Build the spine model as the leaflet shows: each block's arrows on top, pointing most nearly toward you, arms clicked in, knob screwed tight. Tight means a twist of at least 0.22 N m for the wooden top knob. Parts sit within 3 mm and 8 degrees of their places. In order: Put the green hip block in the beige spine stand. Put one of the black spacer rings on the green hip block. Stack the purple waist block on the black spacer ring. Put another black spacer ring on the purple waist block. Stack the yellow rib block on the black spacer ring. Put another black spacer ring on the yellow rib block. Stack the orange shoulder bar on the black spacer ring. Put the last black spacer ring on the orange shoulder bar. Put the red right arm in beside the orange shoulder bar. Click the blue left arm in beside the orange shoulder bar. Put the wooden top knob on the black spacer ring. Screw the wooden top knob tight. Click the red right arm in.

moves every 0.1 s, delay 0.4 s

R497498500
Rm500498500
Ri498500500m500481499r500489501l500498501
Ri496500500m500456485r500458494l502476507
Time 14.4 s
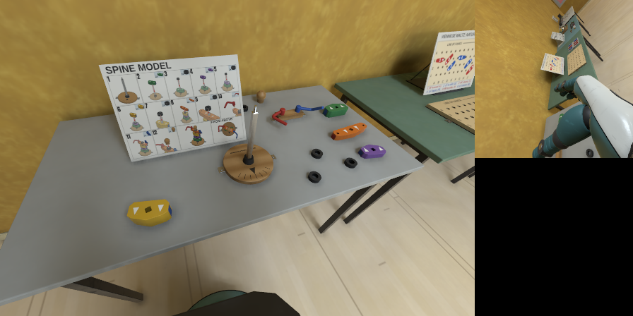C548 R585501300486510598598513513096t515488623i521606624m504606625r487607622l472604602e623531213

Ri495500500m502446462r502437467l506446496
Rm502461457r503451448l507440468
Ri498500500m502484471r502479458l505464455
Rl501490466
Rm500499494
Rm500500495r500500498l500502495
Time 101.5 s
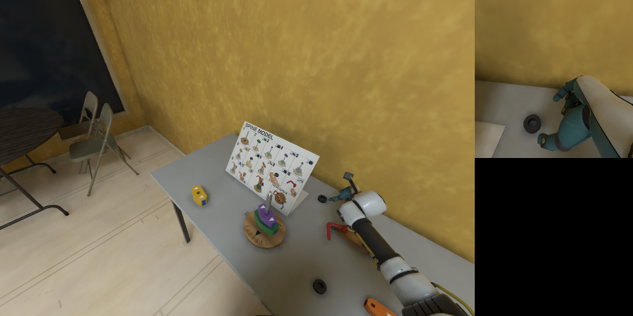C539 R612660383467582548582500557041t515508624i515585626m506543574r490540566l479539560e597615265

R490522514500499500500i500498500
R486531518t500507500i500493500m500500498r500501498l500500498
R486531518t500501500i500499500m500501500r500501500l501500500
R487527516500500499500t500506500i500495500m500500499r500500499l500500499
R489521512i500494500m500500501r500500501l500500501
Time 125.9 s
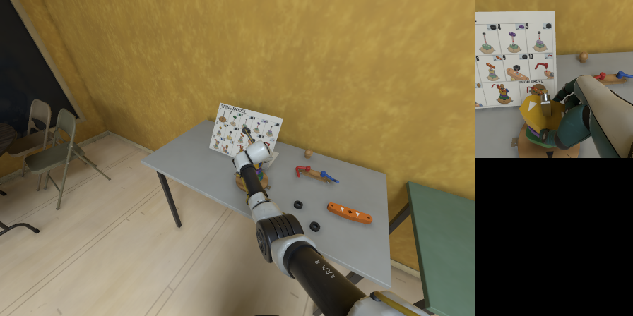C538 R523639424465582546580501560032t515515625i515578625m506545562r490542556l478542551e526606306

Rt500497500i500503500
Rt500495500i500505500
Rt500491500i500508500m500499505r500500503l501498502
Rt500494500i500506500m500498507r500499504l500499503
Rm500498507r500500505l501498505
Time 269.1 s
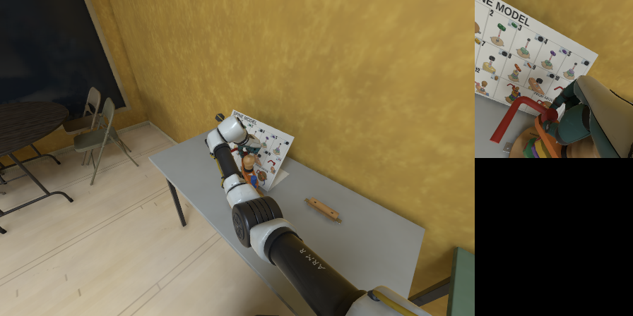C538 R511623410490598517579498561009t515529624i516561625m506545563r490543556l478542551e512594310

R500498499t500493500m500497505l500499503
Rt500497500i500505500m500501507r500498507l501498505
Rm500500506r500500504l501500503
Rm500501506r500500504l500500503
Rm500499503l500500502
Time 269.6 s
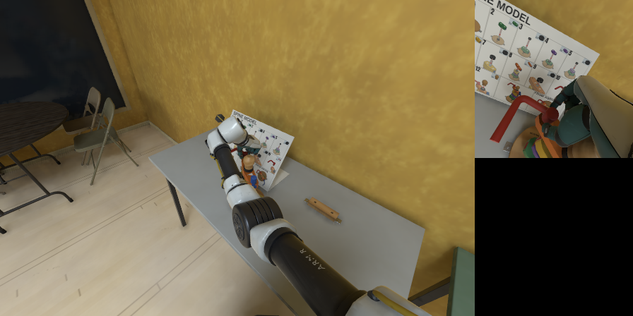C538 R510624410490598516579498562018t515523624i515568626m506544564r490543557l478541552e512594309

Rm500500502r500500502
Rl501500501
Rr500499501l501500501
Rr500499501
Rl500499501
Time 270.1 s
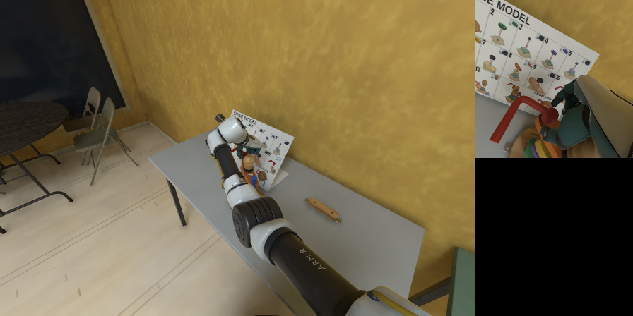C538 R511623410490598516579498562024t515520624i515573626m506543573r490541564l478540558e512594310

R500492497t500499501i500501500
R501481496
R501469494500497500500t500489500i500512500
R502459494502492502500t500480500i500520500
R502454491503487503500
R502453488503485504500
R499463479503484505500
R496479467503484505500
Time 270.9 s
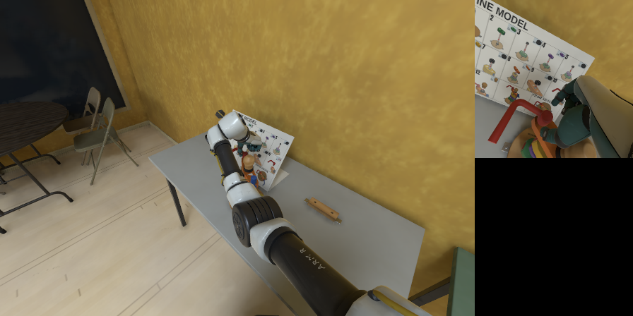C538 R511617409489598516578498563029t515517625i515577626m506543574r490540566l478539559e512594310

R495498462502485505500
R496512469502487504500
R498519482501489503500
R499520493501492503500
R500514498500495502500
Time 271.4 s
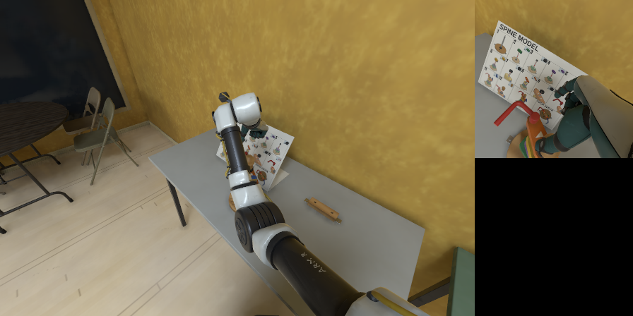C538 R511599401478596518560499580055t515499625i515594626m506543574r490540566l478539559e513599307

hold
hold
hold
hold
hold
